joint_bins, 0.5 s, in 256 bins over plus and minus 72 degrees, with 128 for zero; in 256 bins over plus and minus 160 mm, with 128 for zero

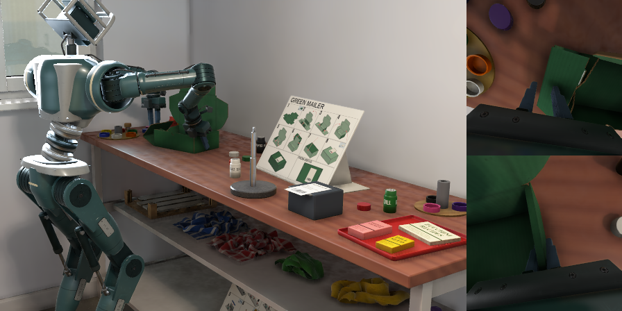R joints 100 41 -123 106 57 -51 78, 531 -180 23, 49 4 -87, 7 -100 0, 9. L joints 95 29 -102 85 97 -79 60, 513 124 79, 0 -4 -100, 8 -100 4, 29. Torso joints 395. Base. Camera -1303 -2071 577, 71 67 -22, 69 -73 1

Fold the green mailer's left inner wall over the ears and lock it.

128 128 128 128 128 128 128 1 129 111 128 117 130 125 134 130 128 128 128 128
